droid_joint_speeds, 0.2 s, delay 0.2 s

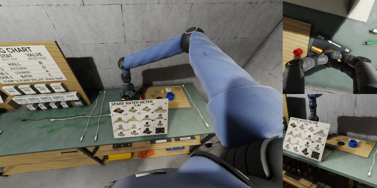R joints 95 24 -116 94 -65 2 71, 788 -89 93, 1 0 -100, 3 100 0, 6, tips 0 -17 158, 15 10 159, -15 14 160. Torso joints 819. Base. Head -16 46. Camera 135 -26 816, 66 -19 -72, -28 -96 0

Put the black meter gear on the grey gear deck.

[0.00, 0.00, 0.00, 0.00, 0.00, 0.00, 0.00, 0.97, 0.000, 0.000, 0.000, 0.000, 0.000, 0.000, 0.000, 0.000, 0.000, 0.000, 0.000, 0.000, 0.00, 0.00, 0.00]
